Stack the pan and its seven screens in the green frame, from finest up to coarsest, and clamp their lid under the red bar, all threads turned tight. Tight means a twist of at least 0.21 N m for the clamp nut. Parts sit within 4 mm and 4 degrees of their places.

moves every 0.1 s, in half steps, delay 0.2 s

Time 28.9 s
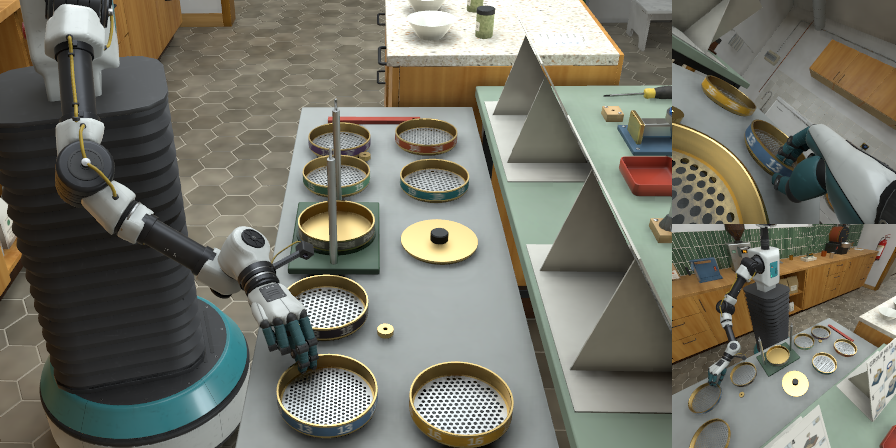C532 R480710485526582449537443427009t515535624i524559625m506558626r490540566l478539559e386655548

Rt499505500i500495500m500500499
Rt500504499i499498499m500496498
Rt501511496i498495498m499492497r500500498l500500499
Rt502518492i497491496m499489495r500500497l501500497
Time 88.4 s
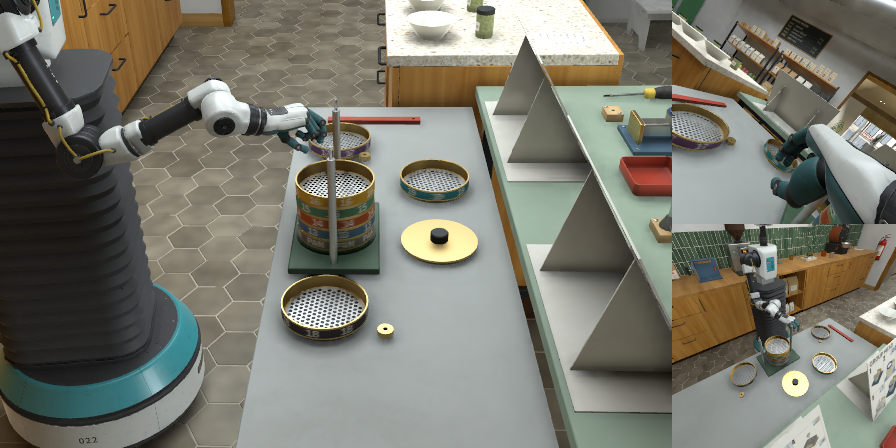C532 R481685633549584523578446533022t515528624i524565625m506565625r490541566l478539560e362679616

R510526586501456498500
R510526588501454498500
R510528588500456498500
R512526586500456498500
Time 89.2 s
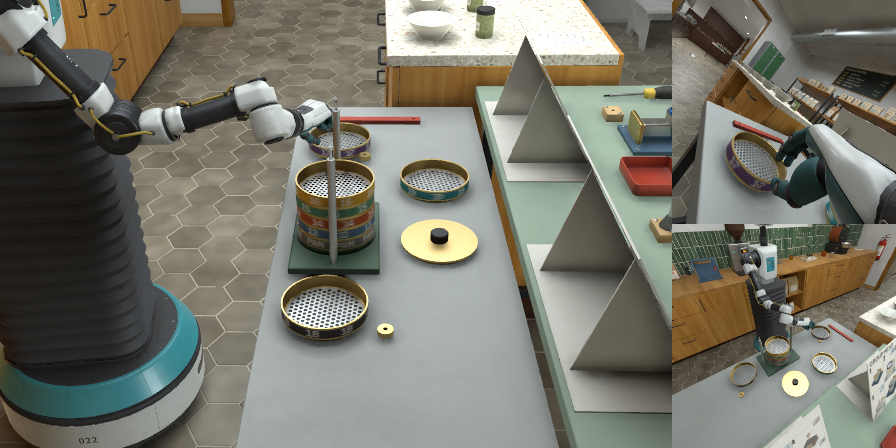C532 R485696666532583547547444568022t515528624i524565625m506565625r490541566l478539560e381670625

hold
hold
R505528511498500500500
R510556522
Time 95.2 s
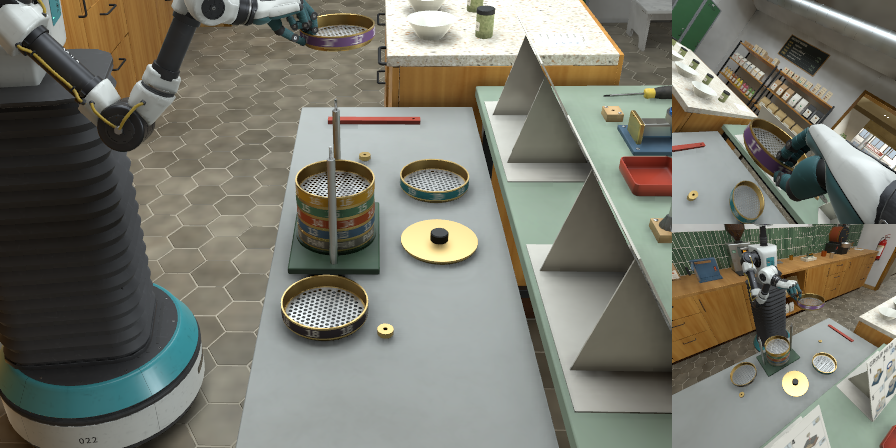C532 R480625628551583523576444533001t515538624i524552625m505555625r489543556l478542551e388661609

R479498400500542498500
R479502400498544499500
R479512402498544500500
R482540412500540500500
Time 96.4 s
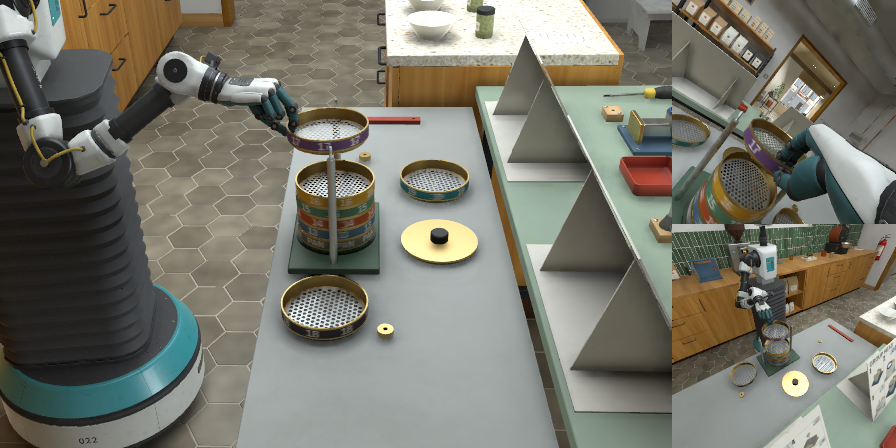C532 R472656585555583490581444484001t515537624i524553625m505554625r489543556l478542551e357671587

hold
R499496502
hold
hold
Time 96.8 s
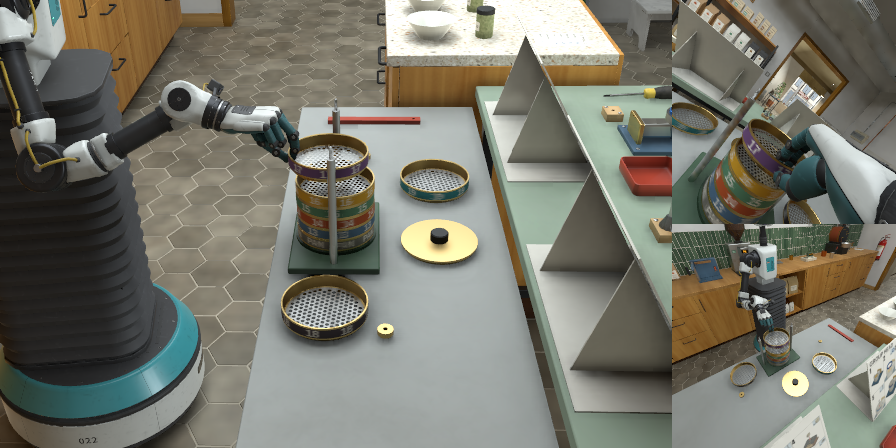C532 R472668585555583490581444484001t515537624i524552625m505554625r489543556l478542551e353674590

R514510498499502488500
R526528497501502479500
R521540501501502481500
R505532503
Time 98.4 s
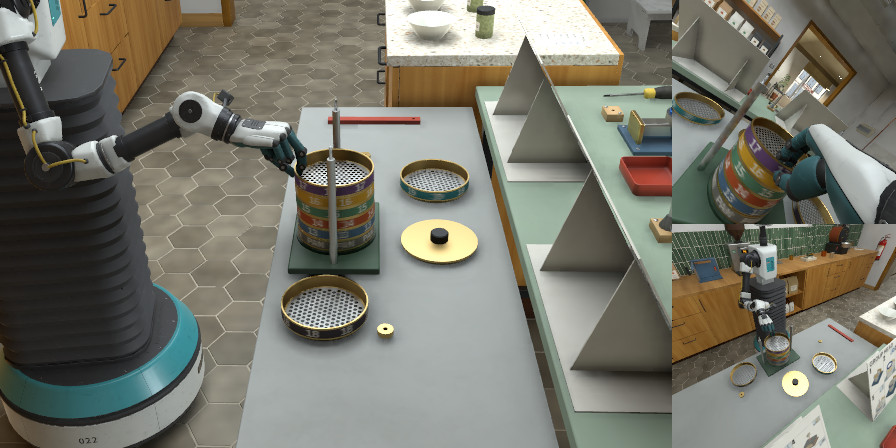C532 R475676585549587491585450482001t515538624i524552625m505554624r489543556l478542551e356675593

hold
R499494502500500500500t502509497i498495498m500496498
Rt500501500i500499500m500499500
Rt500498500i500502500m500502500
R498494500t500496500i500504500m500504500
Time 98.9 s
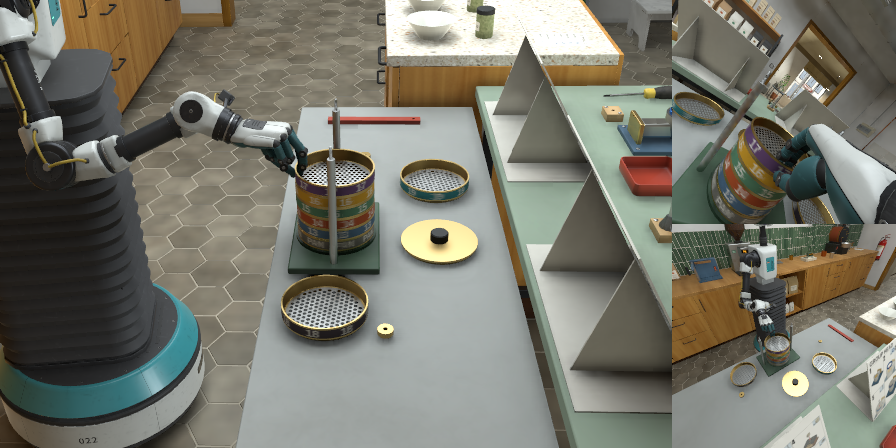C532 R475676585549587491585450482002t515537624i524552625m505554625r489543556l478542551e356675593

Rt500492500i501513500m500509500r500499502l500499501
Rt500491500i500511500m500509500r501497503l501498505
Rt500496500m501506500r500498506l500499504
Ri499502500r500499504l501498504
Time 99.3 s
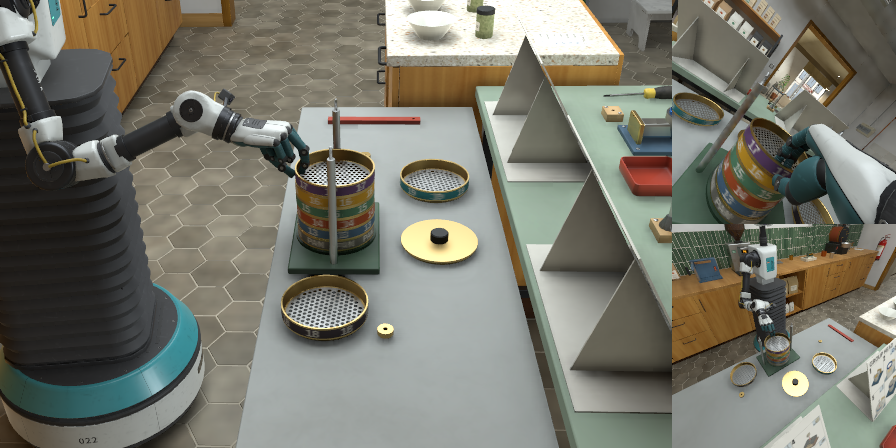C532 R475675585550586491585450482016t515531624i525561625m505561625r490542557l478541551e356674593

Rl501499504
Rr500500502l501499504
R499490502r500500502
R498462500r500500502
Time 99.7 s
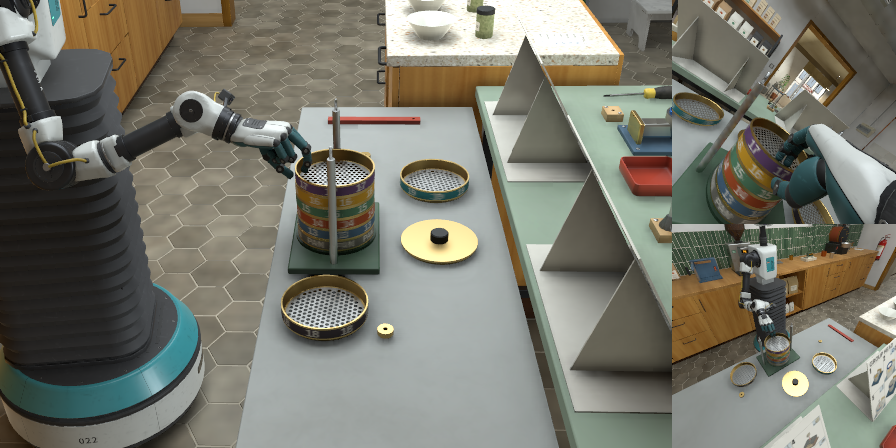C532 R475675585550586491585450482022t515528624i524565625m506565625r490540562l479539557e356674593

R498434492500504500500r500500502
R494440460500516498500r500500502
R493470423497530497500
R490504397497540497500
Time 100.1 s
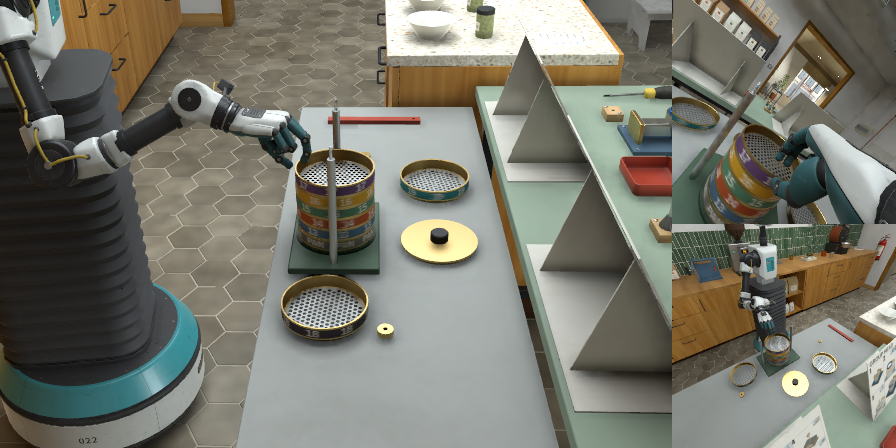C532 R475668583549586490584450480022t515528624i524565625m506565625r490540565l479539559e358673591

R491526391495542495500
R491550399495540495500
R493570407495536497500
R493584417497534497500
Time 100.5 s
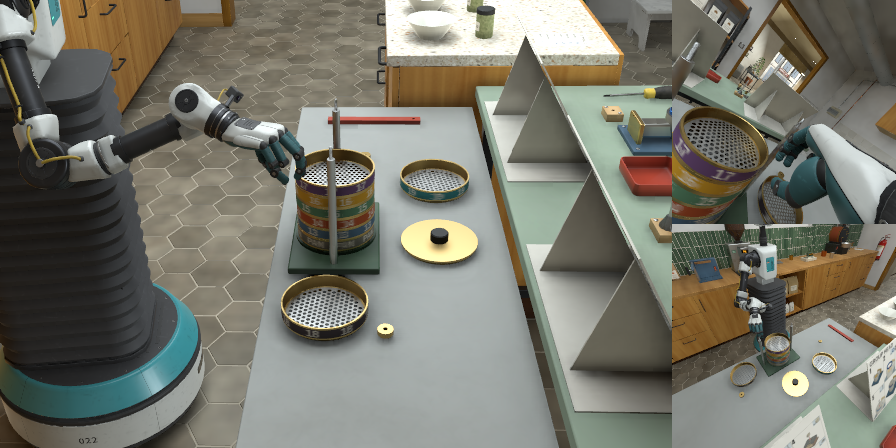C532 R474670563547585476575447461022t515528624i524565625m506565625r490540566l479539559e357669584

R492590421497532497500
R493594425495530497500
R495586431495528497500
R495556458498518499500
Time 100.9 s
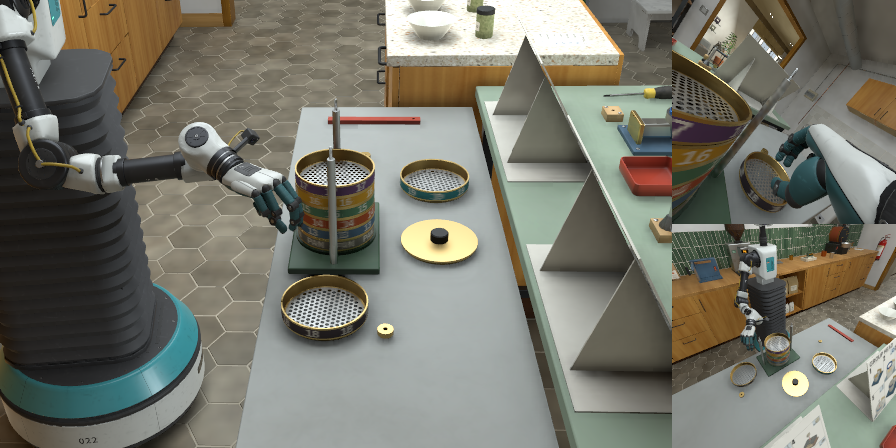C532 R473687546542584465564445446022t515528624i524565625m506565625r490540566l479539559e357670585

hold
hold
hold
hold
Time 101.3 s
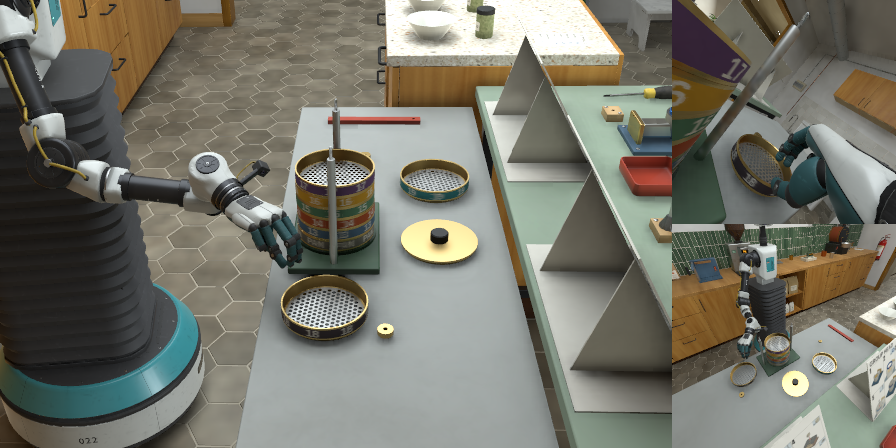C532 R472697538539583459558444441022t515528624i524565625m506565625r490540566l479539559e360670587

R508526490500500498500
R516556481
R514568484
R507554494
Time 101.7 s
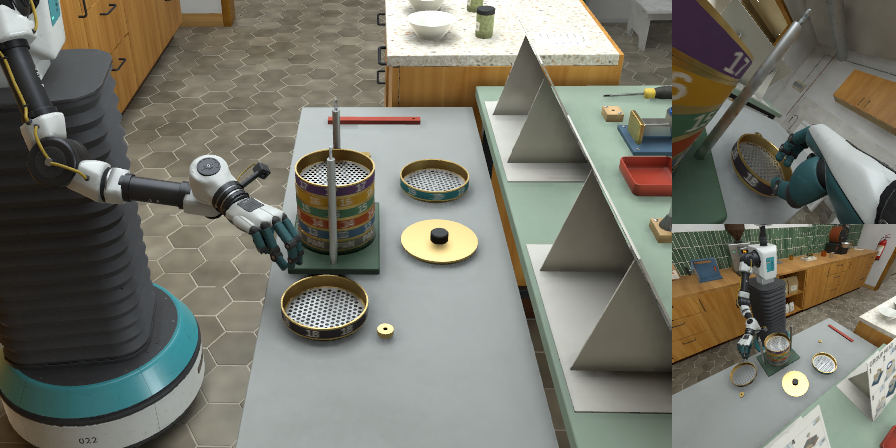C532 R473700537539582459557443441022t515528624i524565625m506565625r490540566l479539559e360670588

R500532500
R497512503
R496500501
hold
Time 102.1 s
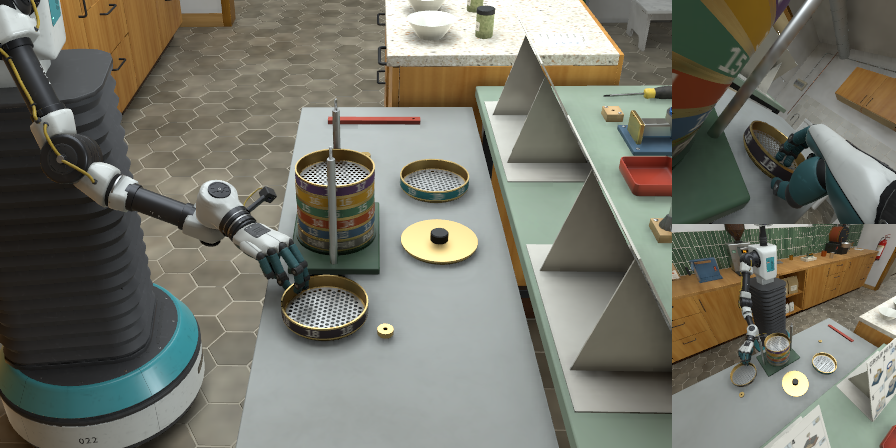C532 R475710535540582459557443441022t515528624i524565625m506565625r490540566l479539559e365669590

R498496500
Rt500503500i500496500m500496500
hold
Rt500503500i500496500
Rt500503500i500496500m500496500
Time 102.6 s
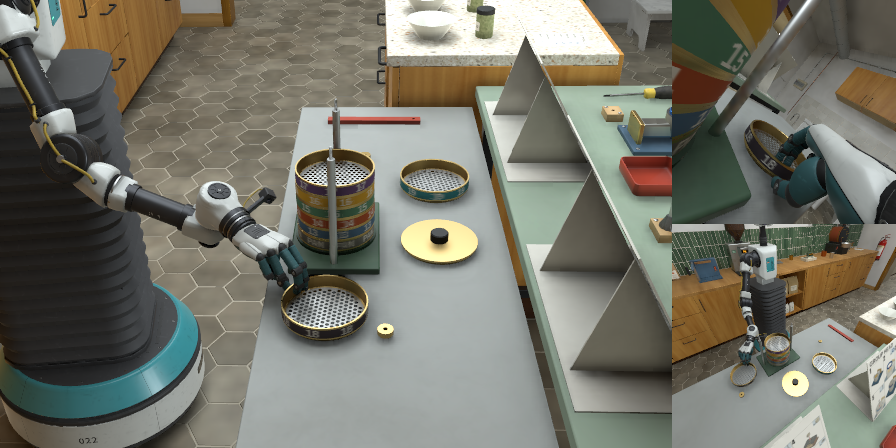C532 R475710535540582459557443441018t515530624i524563625m506563625r490540566l479539559e366669590

Ri500496500
Rt500503500i500496500m500496500
Rt500503500i500495500m500496500
Rt500503500i500495500m500496500
Rt500503500i500495500m500496500
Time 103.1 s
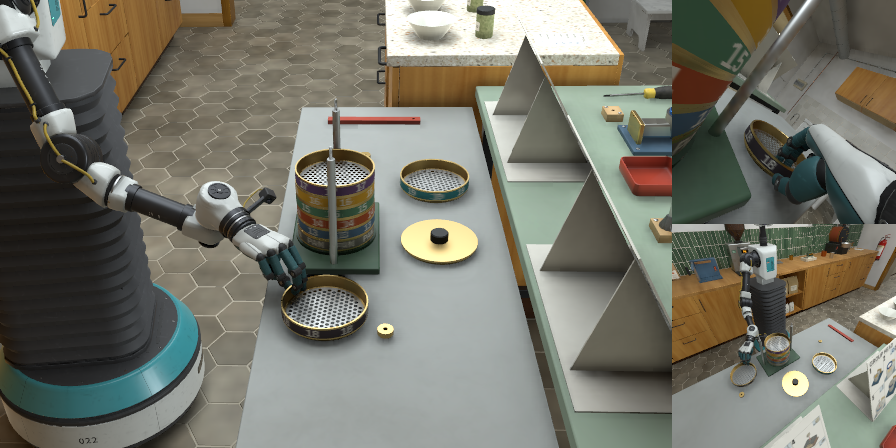C532 R475710535540582459557443441009t515534624i524558625m506558625r490540566l479539559e366669590

Rt500504500i499500500m500501500
Rt500506498i499496498m500498498
Rt501513496i498493497m499494497r500500497l500501498
Rt502518493i498489496m499490496l501500497
Rt502517493m499491496r500500497l501500497
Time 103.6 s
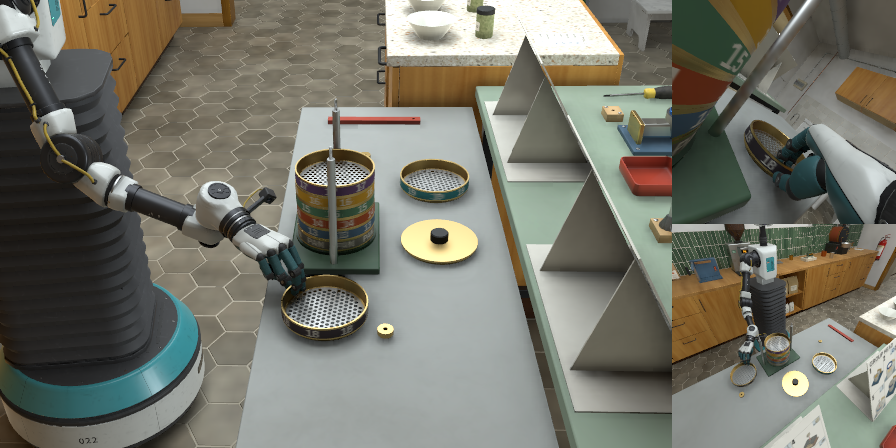C532 R475710535540582459557443441003t515537624i524554625m506555625r490540566l479539559e366669590

Rt502518493i497489496m500491496r500500497l501501497
Rl501500498
Ri497490496m499491496r500500497l500500498
Rr500501497l500500498
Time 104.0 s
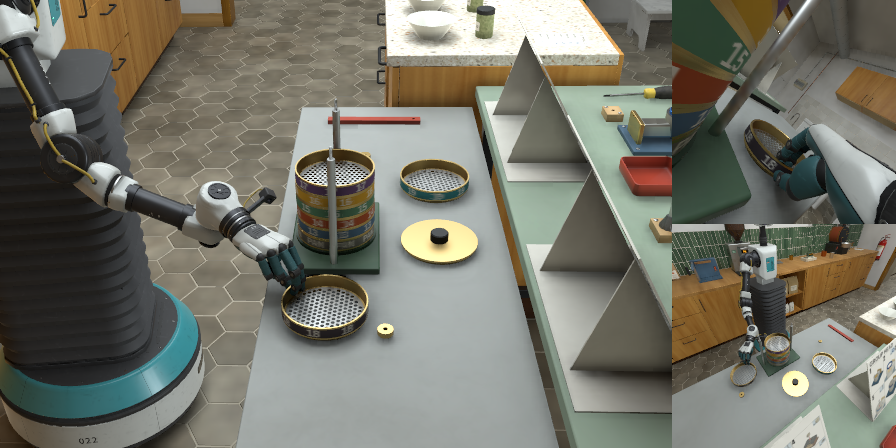C532 R475710535539582459557443441000t515538624i524553625m507554625r490540561l479540555e366669590

R498476500
R498444500
R490412509t503518493r500501498l500501498
R474400527500496498500
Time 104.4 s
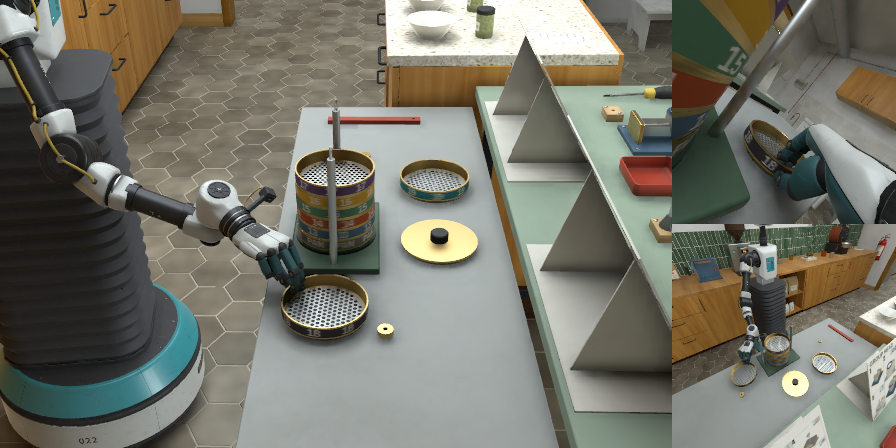C532 R475709535539583460557444441000t514538624i523553625m506554625r490541558l479540553e365669590

R455406549498494500500
R440414565498490500500r499501499l500501499
R431424576498488500500
R427426578500488498500
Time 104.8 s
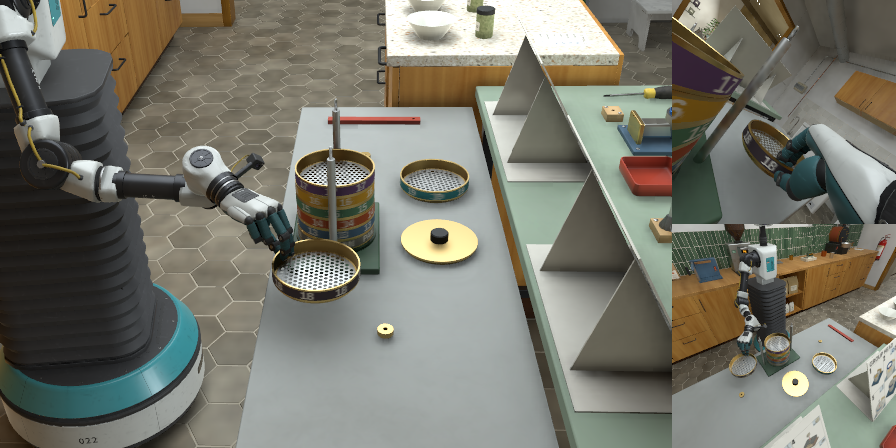C532 R469691541540583461559444442000t514538624i523553625m506554625r490541557l478541551e357670586

R426426581500488498500
R428426580500490498500
R427428578500488500500
R429428578500488500500
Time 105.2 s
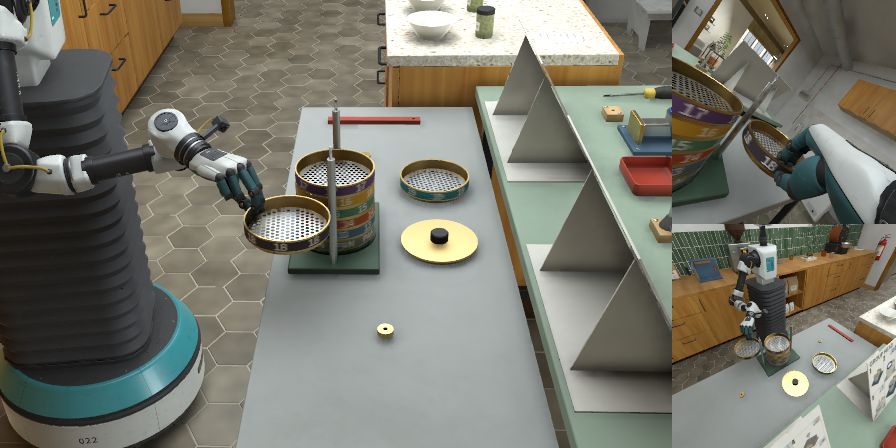C532 R455678556544582464564443448000t514538624i523553625m506554625r490542556l478541551e342670579

R443428583500488500500
R466430591500488500500
R508444587500488498500
R561466575500488498500
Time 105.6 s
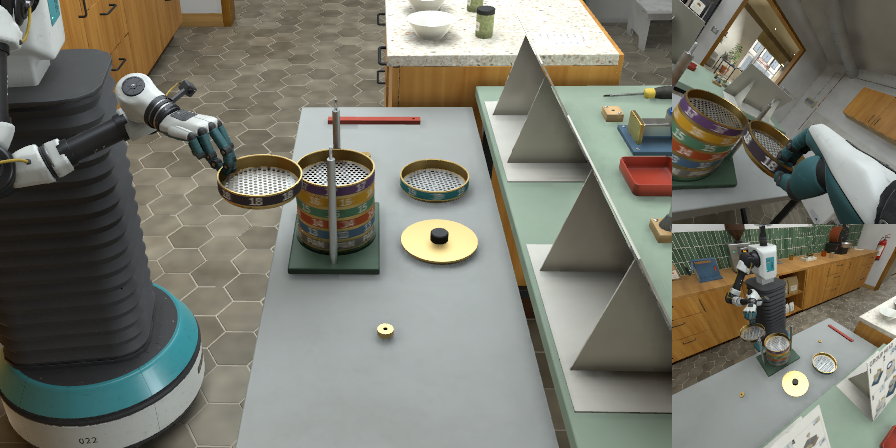C532 R443665572546583468568444453000t514538624i523553625m506554625r490542556l478541551e333668576

R602488559498490499500
R617500546498492500500
R615506539500494498500
R605506533500494498500
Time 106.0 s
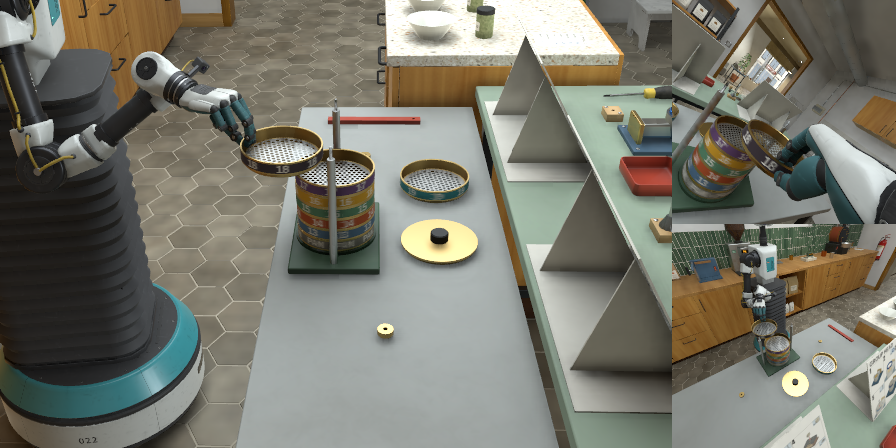C532 R455660585548583471571444458000t514538624i523553625m506554625r490542556l478541551e347680601

R579502525t504518493i498491497m500490494r500501500
R538498513500496498500
R507496504
hold
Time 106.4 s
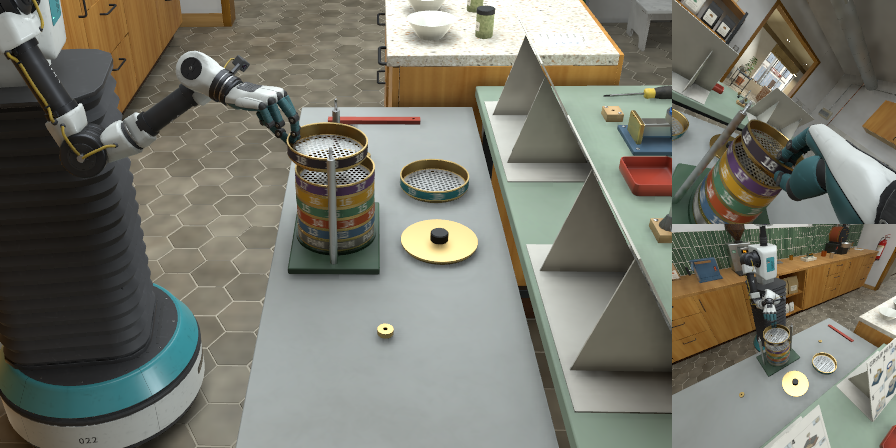C532 R473661591549583473573444460000t514538624i523553625m506554625r490542556l478541551e364678616

hold
hold
hold
R500496500
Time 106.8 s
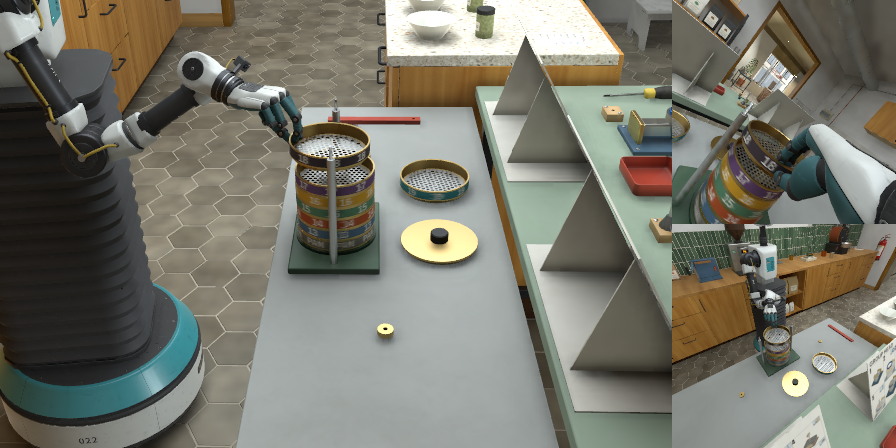C532 R474661591549583473573444461000t514538624i523553626m507553625r490543556l478541551e365678616

hold
R498496500499500496500
hold
hold
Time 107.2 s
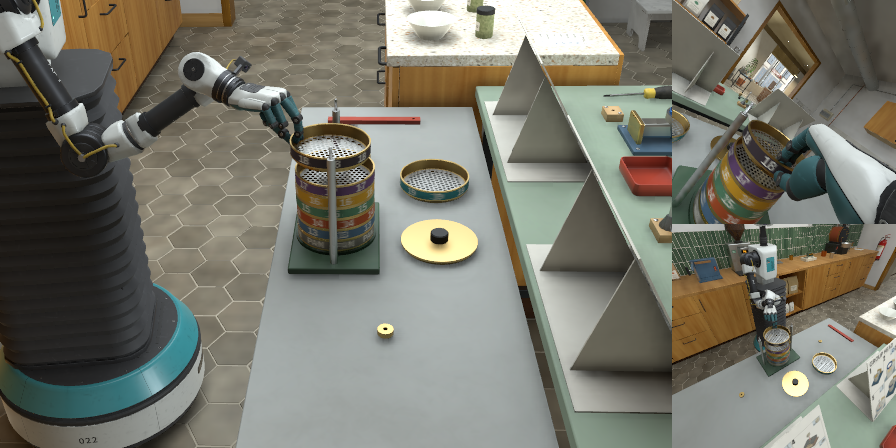C532 R475662591549583473573444461000t514538624i523553626m507553625r490543556l478541551e365678615

hold
R507510496497502486500
R516526492495502474500
R513538495496500476500
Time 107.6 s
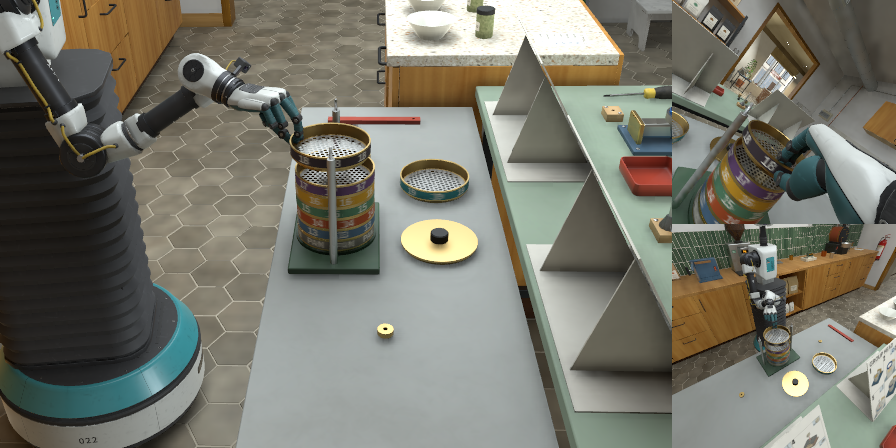C532 R475662591551582473572443461000t514538624i523553626m507553625r490543556l478541551e365678615

R502532500
R491518504500500498500t505518493
R485504508500500502500
R489496507503500505500
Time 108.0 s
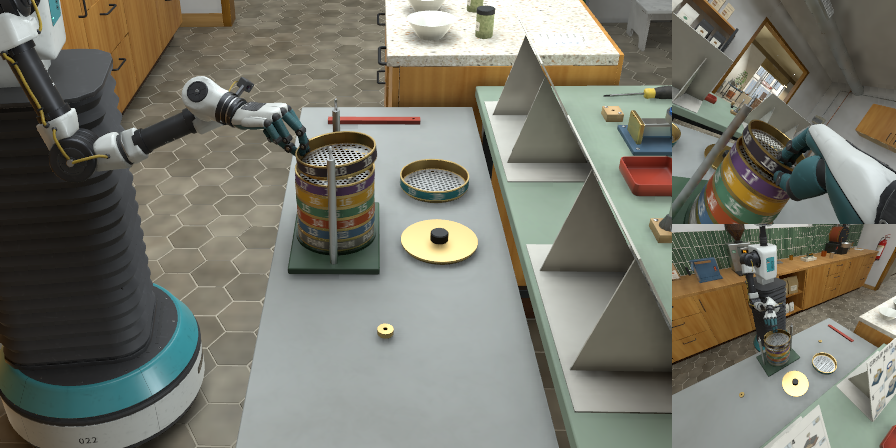C532 R477669590560575471565434462000t514538624i523553626m507553625r490543556l478541551e359680614

R495496503505500511500
R500494500506500515500
R502496500506500517500
R500496502506500515500
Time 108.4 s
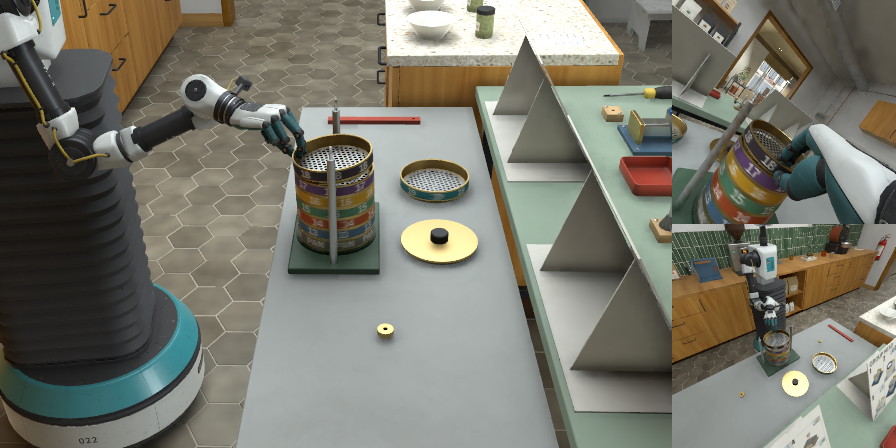C532 R476669590555579473568439460000t515538624i523553626m507553625r490543556l478541551e359680614

R500494502504500509500
R500494502
R502496500
hold
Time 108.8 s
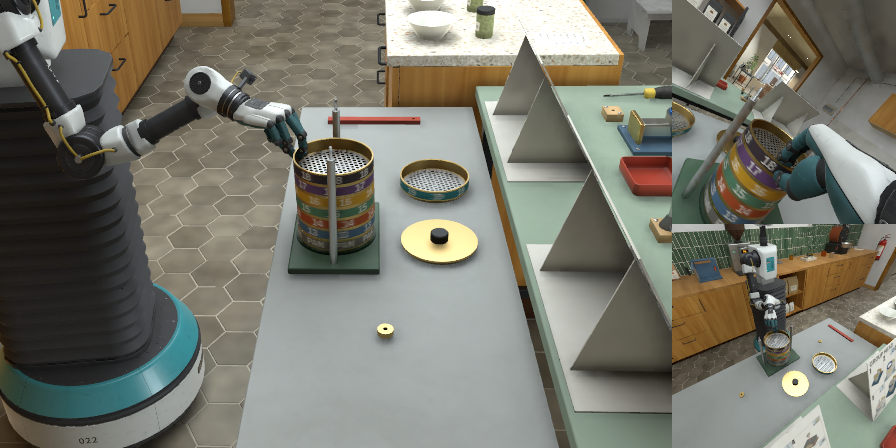C532 R476670590548585477574447458000t515538624i523553626m507553625r490543556l478541551e364678614

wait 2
R500496502
R501496504
R500496506i499492497m498491495
R500496506t503514495i499494497m499493496
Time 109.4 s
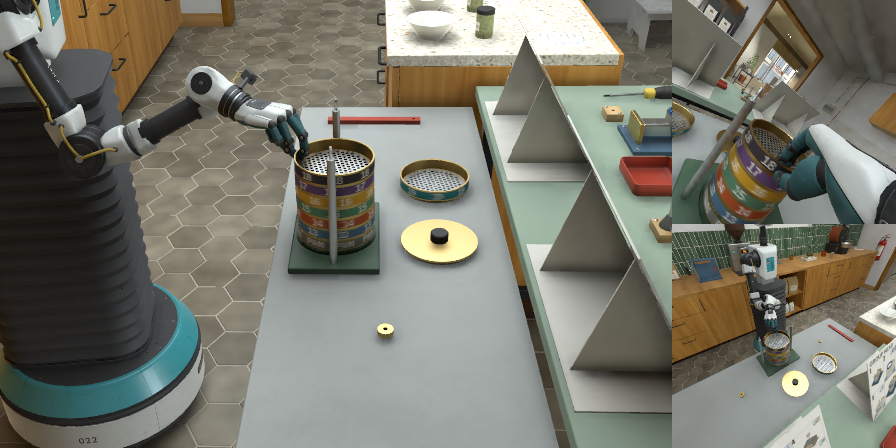C532 R477670590548585477574447458000t515538624i523553626m507553624r490543556l478541551e364678614

R499494504t501505499i500498499m500498499
Rt500499500i499501500m501501500
Rt500497500i500503500m500503500
R498494500t500495500i500505500m500505500
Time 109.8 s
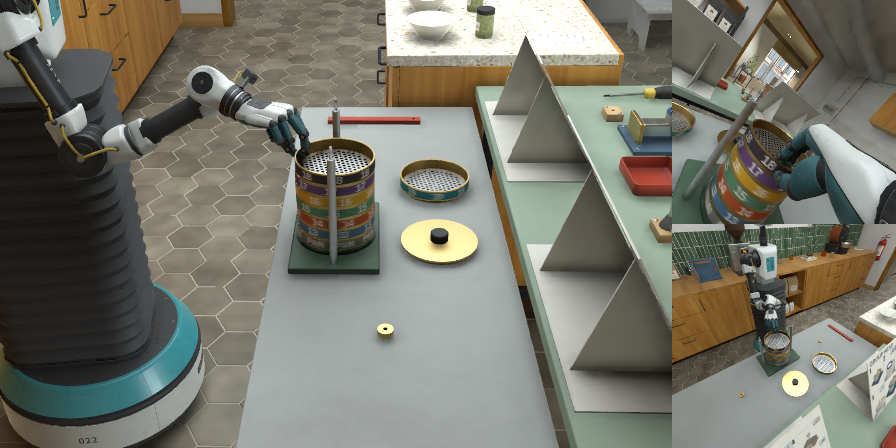C532 R477670591548585477574447458002t515537624i524553626m507554625r490543556l478541551e365678615

Rt500490500i500513500m500511500r500499502l500499503
Ri500510500m499509500r500498506
Rt500497500i500506500r500499504l501498506
Rl501499503
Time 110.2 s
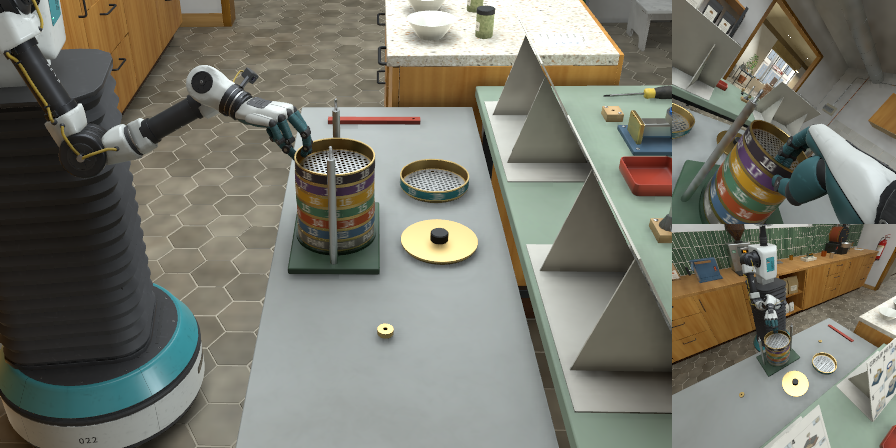C532 R477669591548584477573447458018t515529624i523562626m508562625r490542557l478541552e365678615

Rm500500501r500500502
Rl500500502
Rr500500502
R497496503r500500502
Rr500500502l501500502
Rr500500502
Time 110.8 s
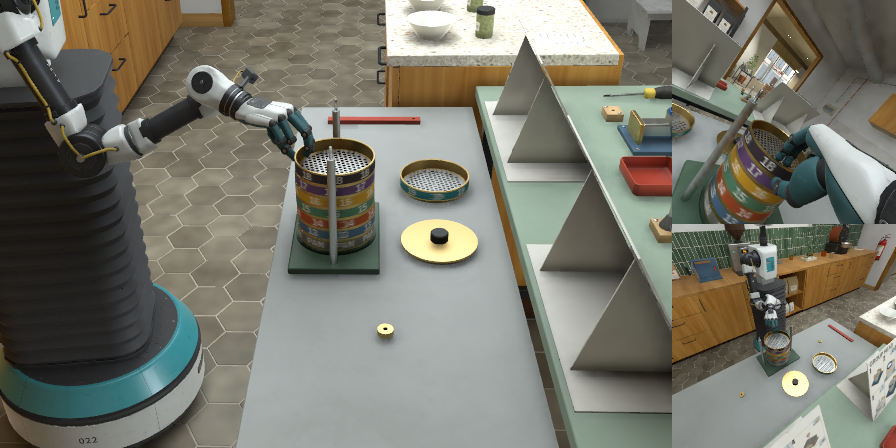C532 R477669591548584477573447458022t515528624i523566626m507565626r490541564l478539558e365678615

hold
Rr500499501
hold
R497476503r500499501
R497444505500498500500
R491436523500488498500
R480466552498474499500
R472504577498462499500
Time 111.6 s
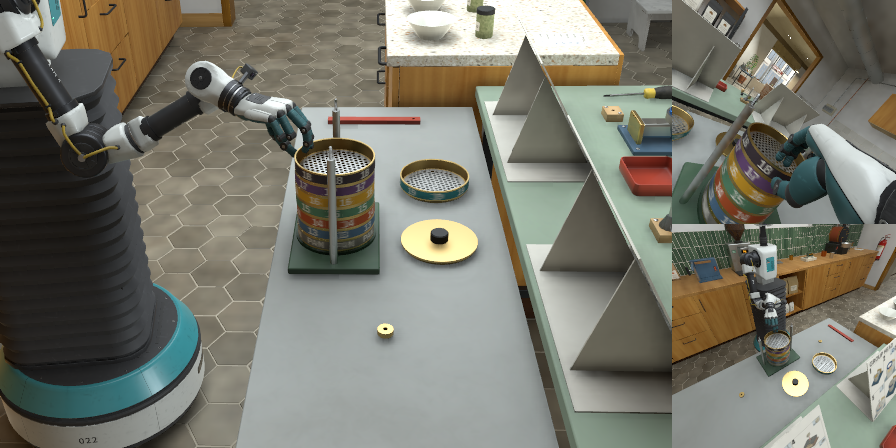C532 R477665591548584477573447458022t515528624i523566626m507565626r490540566l479539559e366677615

R469524588498458499500
R469530588498458499500
R469534590497456497500
R477526570497464497500
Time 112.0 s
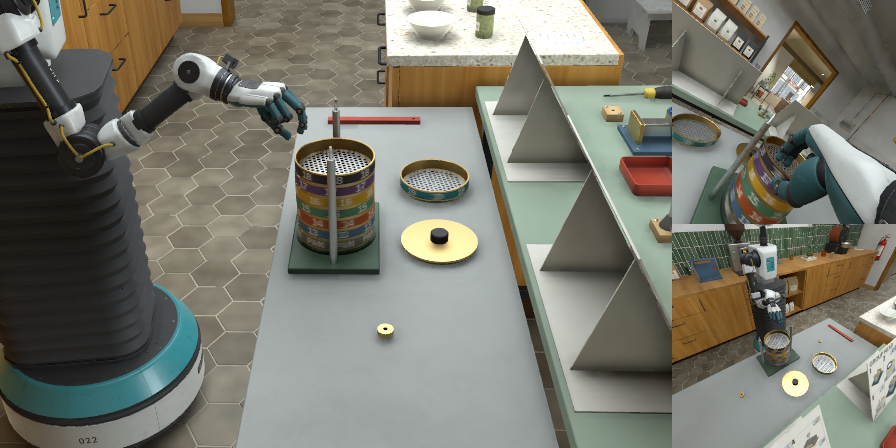C532 R473663604553584486580445476022t515529624i524566626m507565626r490540566l479539559e361680619

R487514538500480498500
hold
R499498502
hold
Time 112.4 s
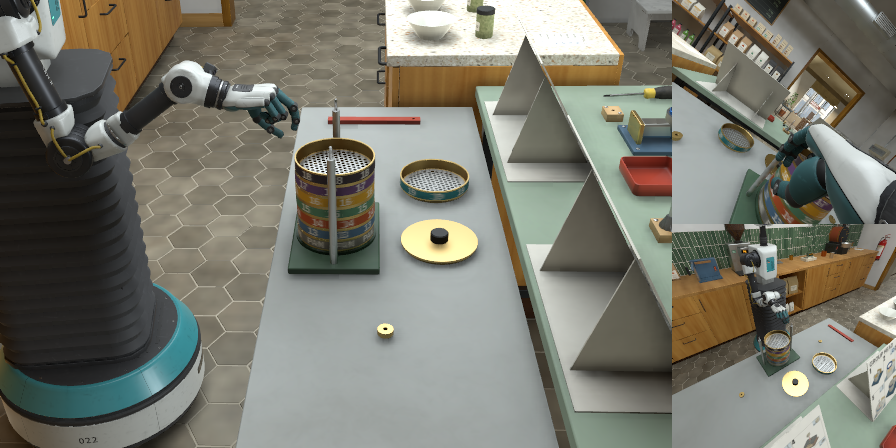C532 R469669617556583497583444495022t515529624i524566626m507565626r490540566l479539559e353682624

hold
B506502500
B516506500
B528509500
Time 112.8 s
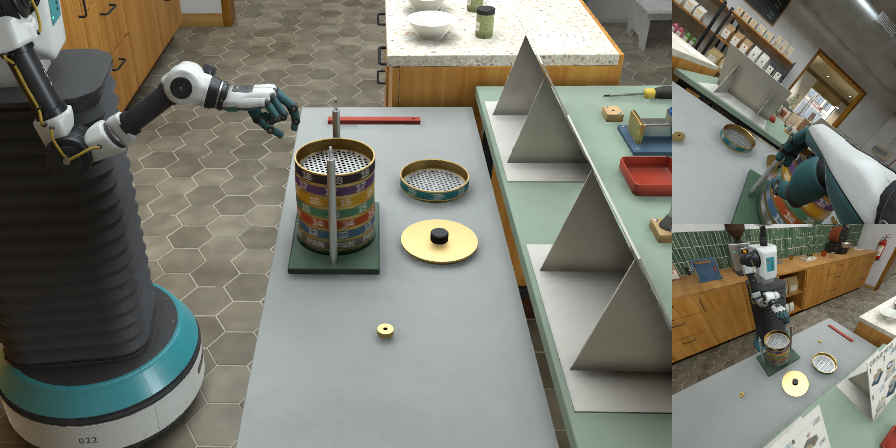C532 R469669617556583498583444495022t515529624i524566626m507565626r490540566l479539559e353682624

B536512501
B541514501
B543515501
B540514500
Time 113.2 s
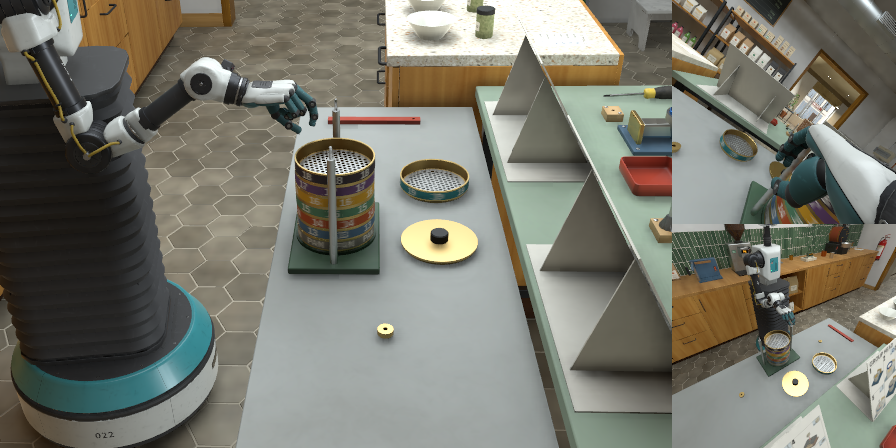C532 R481669623556583498583444495022t515529624i524566626m507565626r490540566l479539559e363682629

B533511500
B522508500
B511504501
hold
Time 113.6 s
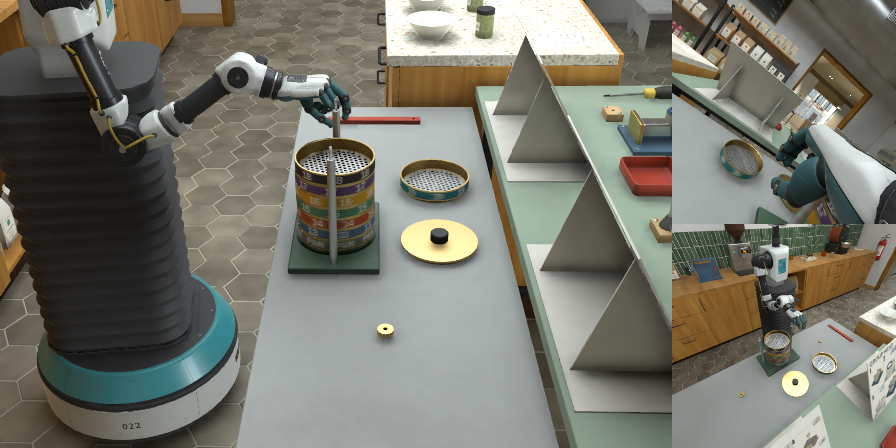C532 R496669630556583498583444495022t515529624i524566626m507565626r490540566l479539559e379682636

hold
hold
hold
hold
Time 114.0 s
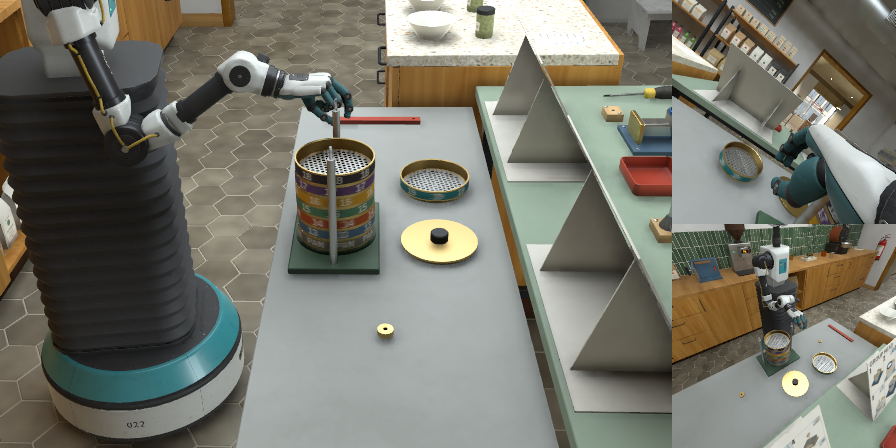C532 R496669630556583498583444495022t515529624i524566626m507565626r490540566l479539559e381682636

hold
hold
hold
R532528502500494500500
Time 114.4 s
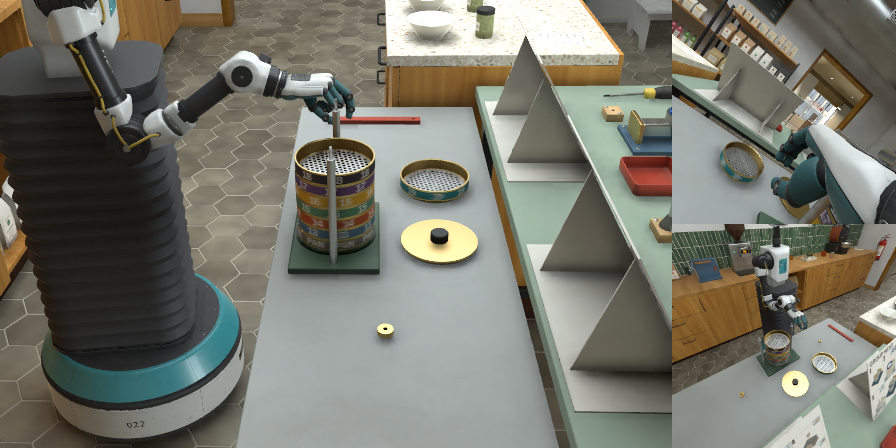C532 R497669631556583498583444495022t515529624i524566626m507565626r490540566l479539559e381682637

R568562501500490500500
R591584500500488500500
R593584499500488498500
R591582502498486499500
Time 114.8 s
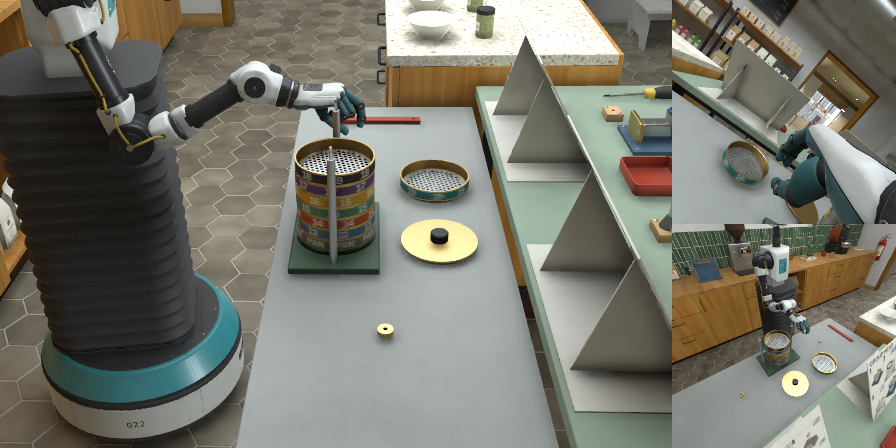C532 R505677631556583500583444499022t515529624i524566626m507565626r490540566l479539559e384681635

R585576503500486498500
R565556502500490498500
R539534500500494498500
R516512500
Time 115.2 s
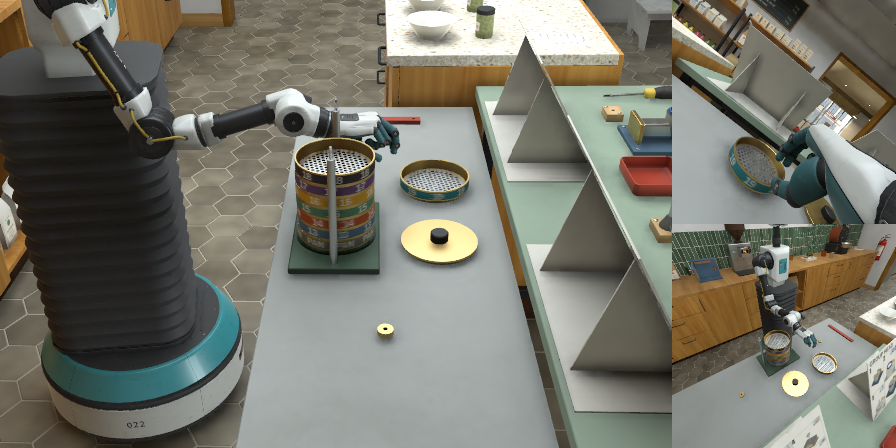C532 R523693631556583505583444507022t515529624i524566626m507565626r490540566l479539559e396677633

R504502501
hold
hold
hold
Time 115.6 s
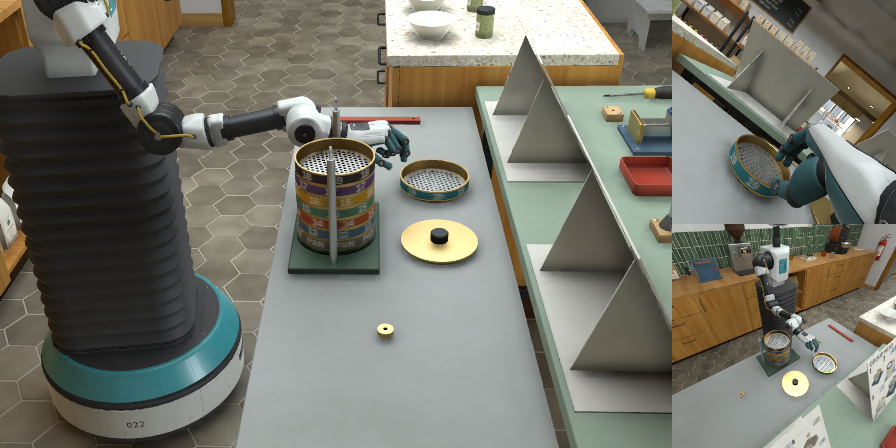C532 R527696631556582506582443508022t515529624i524566626m507565626r490540566l479539559e401675633

hold
R512526505
R523556509
R520568507
R509554504
R500532502
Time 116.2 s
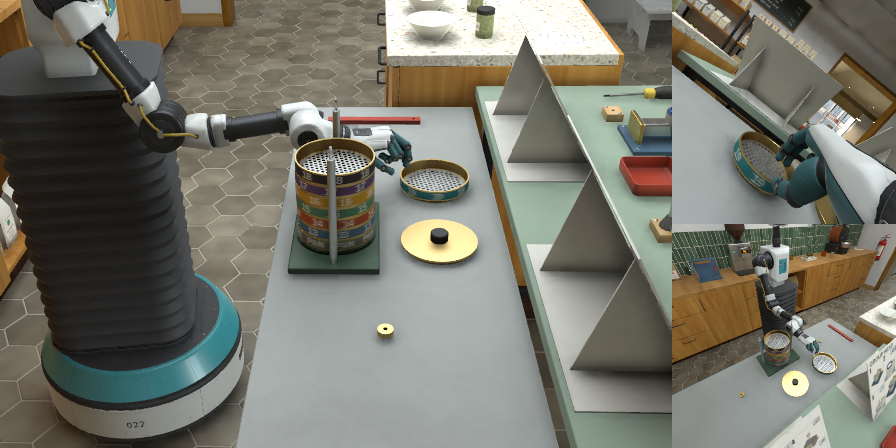C532 R529702632556583506582444508022t515529624i524566626m507565626r490540566l479539559e403673634

R499514502
hold
hold
hold
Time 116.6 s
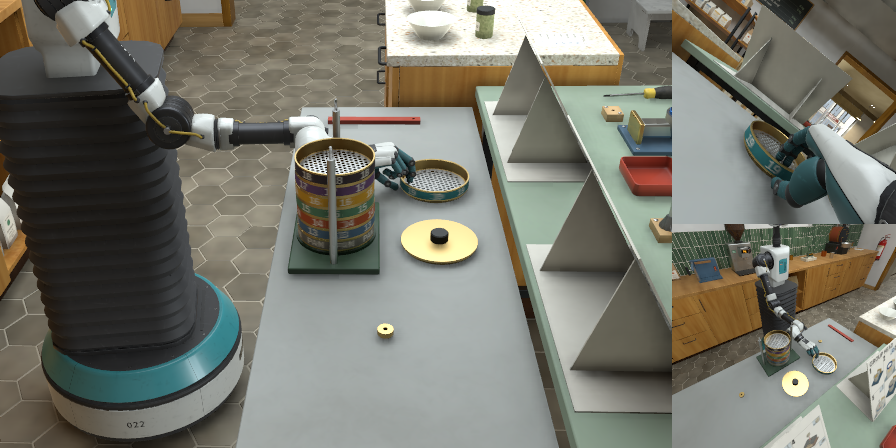C532 R530710632556582506582443508022t515529624i524566626m507565626r490540566l479539559e405672635

Rt500504501i500495500m500494500
Rt500504500
Rt500505500i500494500m500494500
Rt500506500i500494500m500494500
Ri500494500m500494500
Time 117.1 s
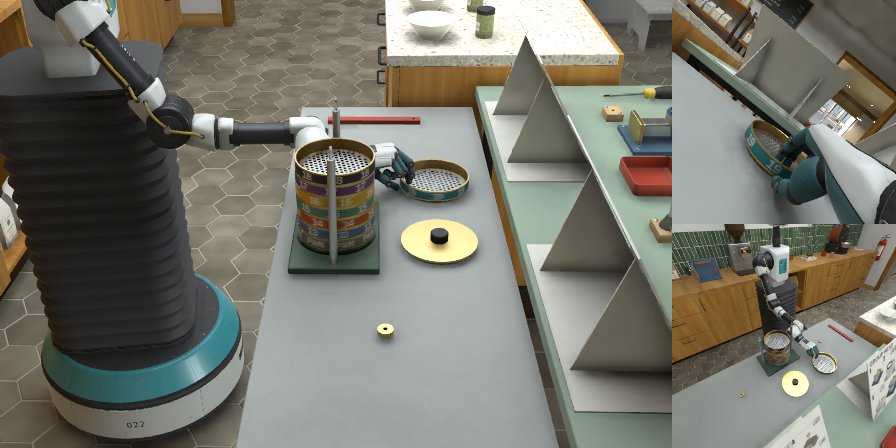C532 R530710632556583506582444508015t515531625i524562626m507560626r490540566l479539559e406672635

Rt500505500i500494500m500494500
Rt500500499i500494499m500495499
Rt501506498i499497499m499497498
Rt502514495i498495497m499494496r500500497l500500498
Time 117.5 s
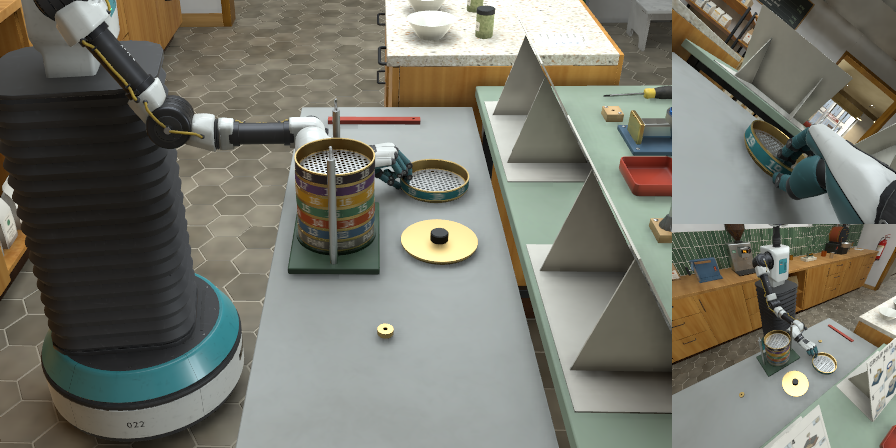C532 R530710632556583506582443508005t515536625i524556626m507555626r490540566l479539559e405672635

Rt502522492i498493496m499492495
Ri498492496m499491495r500500497l501500497
Rr500500497
Rr500500497l501501498
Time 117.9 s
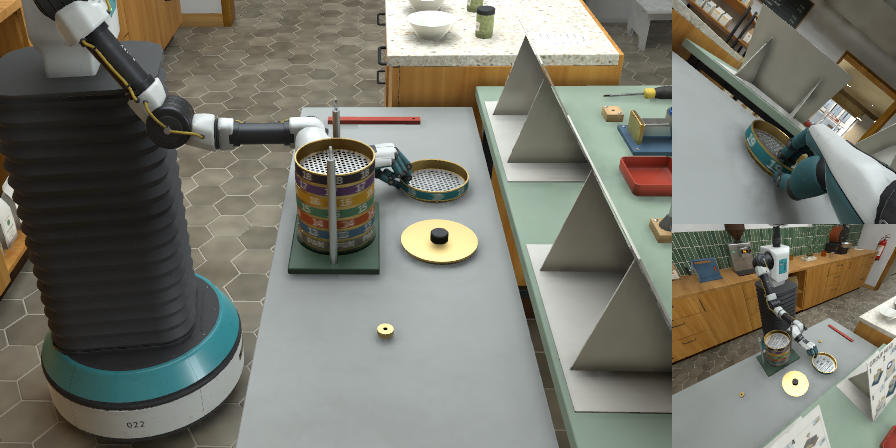C532 R530710632556583506582444508001t515538624i523554625m507553625r490540564l479539558e405672635

Rm499490495r500500497l500500498
Ri499492497r500500497l500500498
hold
Rr500501497l500501498
